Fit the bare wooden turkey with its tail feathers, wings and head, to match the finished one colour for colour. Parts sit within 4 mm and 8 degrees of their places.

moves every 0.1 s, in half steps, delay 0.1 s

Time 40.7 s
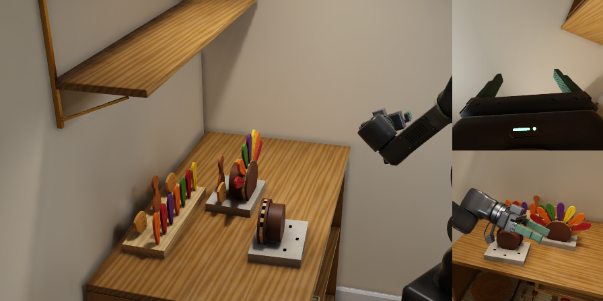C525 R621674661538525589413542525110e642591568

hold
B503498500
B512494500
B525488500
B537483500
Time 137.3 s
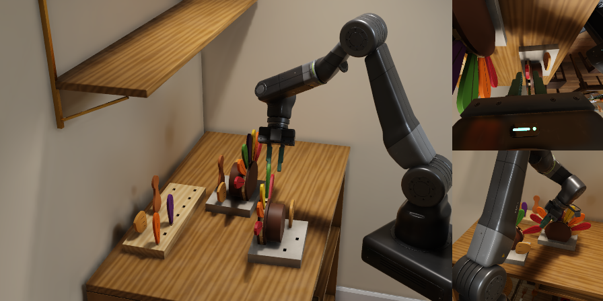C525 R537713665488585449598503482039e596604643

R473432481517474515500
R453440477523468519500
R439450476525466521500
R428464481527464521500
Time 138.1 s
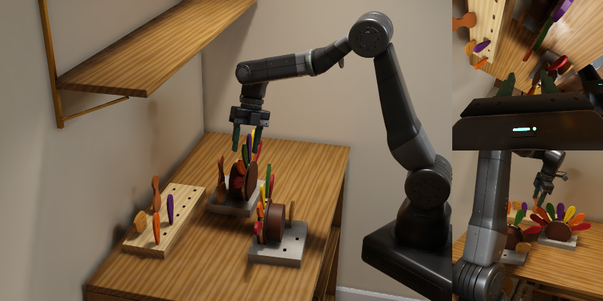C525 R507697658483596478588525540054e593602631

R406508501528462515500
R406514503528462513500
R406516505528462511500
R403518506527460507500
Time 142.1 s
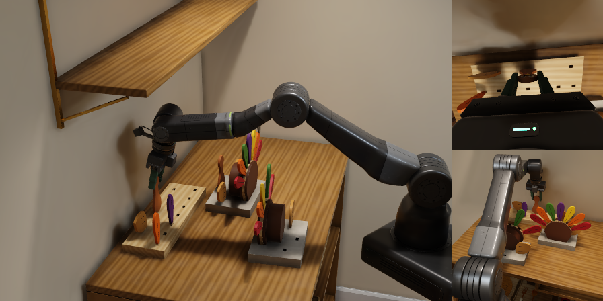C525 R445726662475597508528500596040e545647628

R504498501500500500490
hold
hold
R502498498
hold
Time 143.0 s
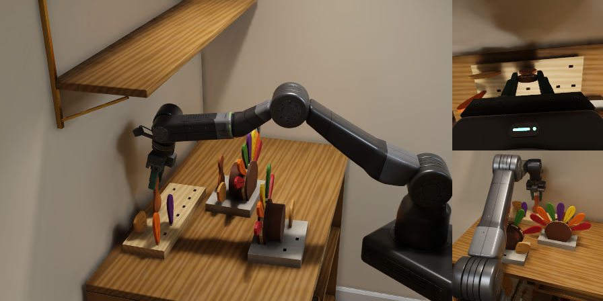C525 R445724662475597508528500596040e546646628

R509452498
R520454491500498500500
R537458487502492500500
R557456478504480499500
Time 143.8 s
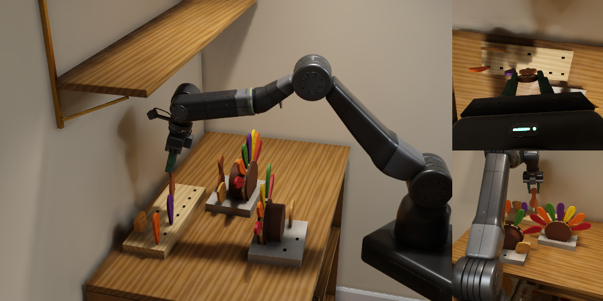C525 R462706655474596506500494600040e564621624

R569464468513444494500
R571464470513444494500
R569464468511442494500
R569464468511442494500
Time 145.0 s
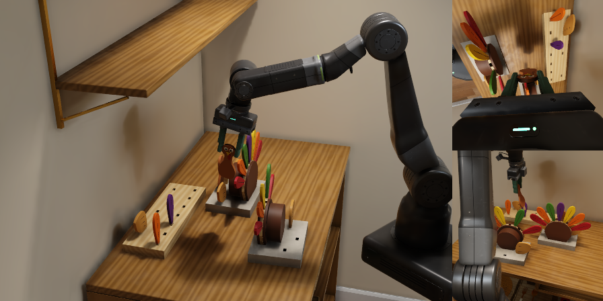C525 R506685634482598502404482524040e604596614

R572474465506442487500
R574476463504444489500
R574482463501444486500
R576488465499442486500
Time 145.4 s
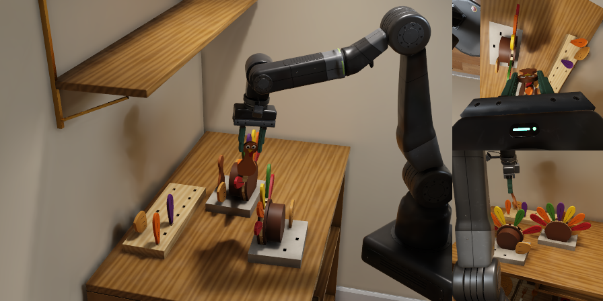C525 R522680626491600500402491481040e615593613

R573496467499442486500
R575510469497444485500
R572524473495444485500
R567538480495444485500
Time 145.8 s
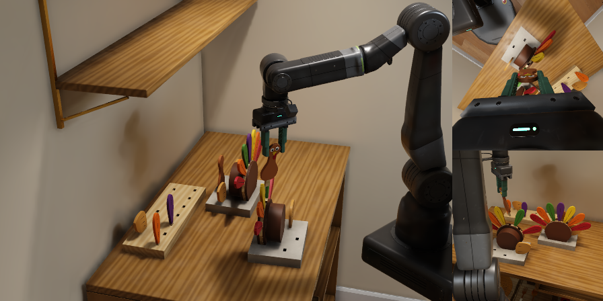C525 R537681619502600497419500442040e624591612

R559552489493444484500
R549562497491444484500
R540570503488444486500
R533580510488448488500
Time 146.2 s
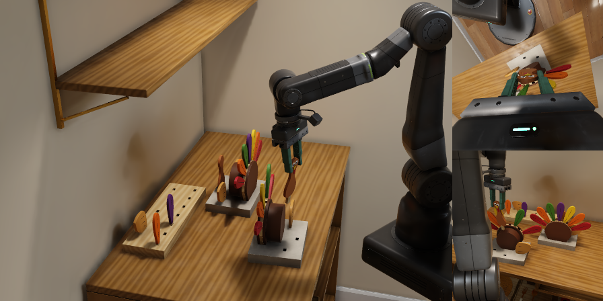C525 R550695616517598495454503411040e621592612

R525588517488456488500
R514582523491468492500
R504570521495482495500
R501552514498492500500
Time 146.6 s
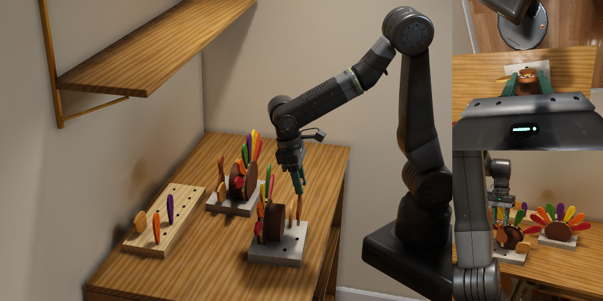C525 R553711620524597494477499403040e608595612

R501538508
R502520502
R502508500500500500500
R502502500
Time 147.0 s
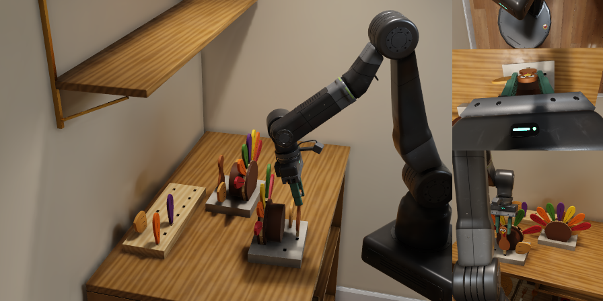C525 R553718621525597494479499402040e604596612

hold
hold
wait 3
R500500502
hold
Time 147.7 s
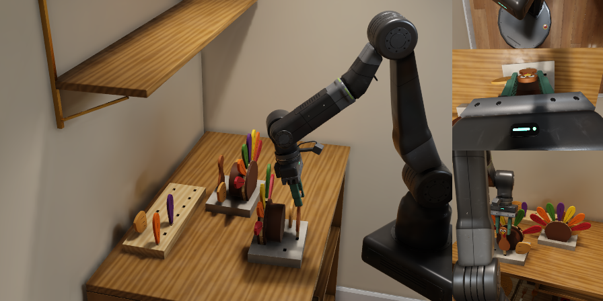C525 R553718621525597494479499402040e603596612

hold
hold
R502500500
R502504500
R502506500
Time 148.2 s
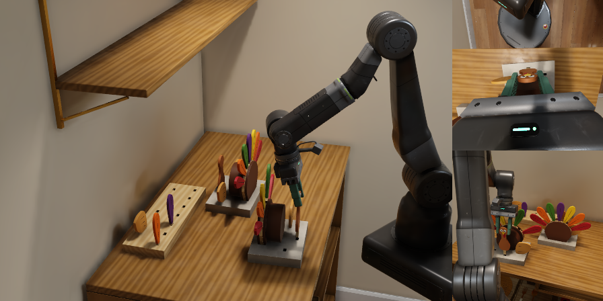C525 R553719621525597494479499402040e603597612

R502508500
R502510500
R502510500
R502510500
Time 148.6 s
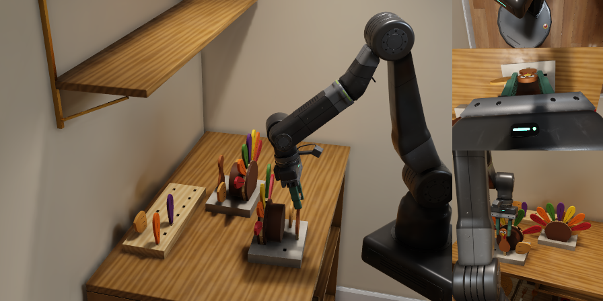C525 R553721621525597493479499402040e601597612

R502512500
R502512500
R502510500
R502510502
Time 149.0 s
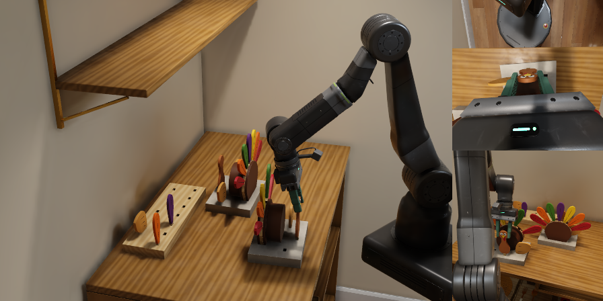C525 R553723621525597494479499402040e599598612

R502510502
R502510500
R502510500
hold
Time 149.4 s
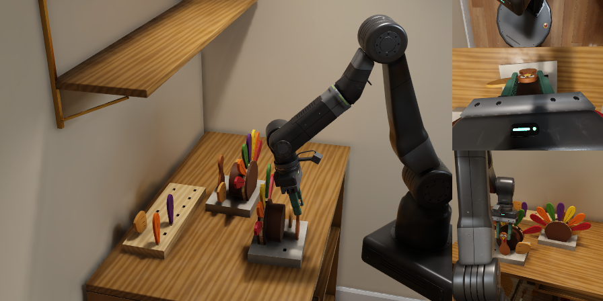C525 R553726621525597493479499402040e597599612

hold
hold
R502500500500502500514
hold
R502500500500500500500
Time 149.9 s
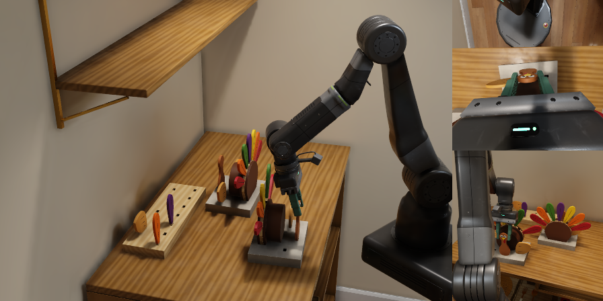C525 R553726621525597493478499402040e597599612

hold
hold
hold
hold
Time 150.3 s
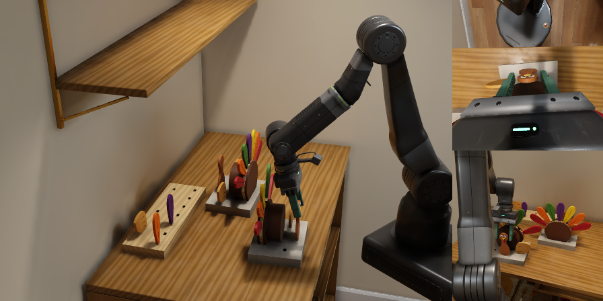C525 R553726621525597493478499402054e597599612

hold
R502496502
R502486502
R500470502
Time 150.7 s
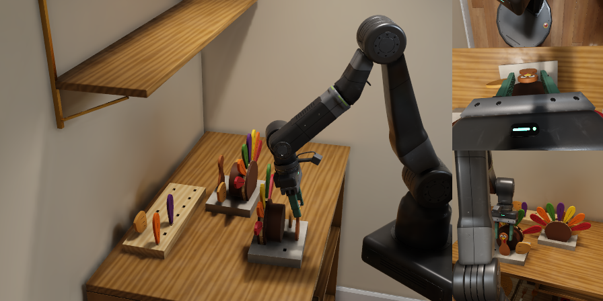C525 R553725621525597493478499402054e598599612

R494444499
R489422496500500502489
R476408489501500504500
R459404482503502507500
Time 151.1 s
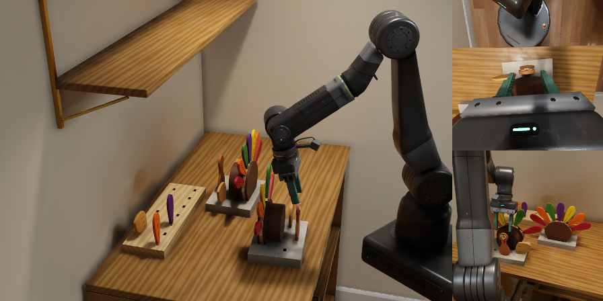C525 R549710620523597494478499402054e607595612

R437412480504502513500
R418428483505504517500
R400452490505504517500
R389474496503504517500
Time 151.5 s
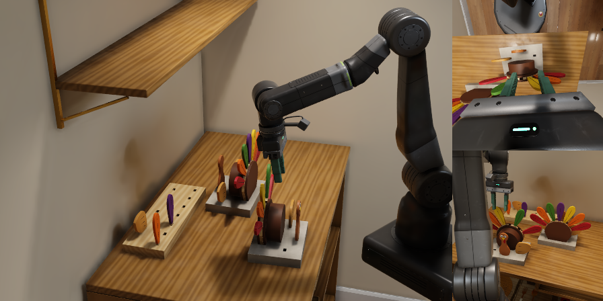C525 R532694616513599497476500403043e607595611

R384494501505504517500
R384506503505504519500
R384518501505504519500
R385524503505504517500
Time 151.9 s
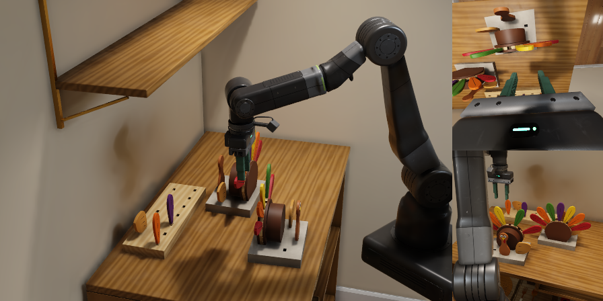C525 R507695616500600500473500404043e592601609

R388528501504504513500
R390532502502502511500
R392534502
R394534503500500502500
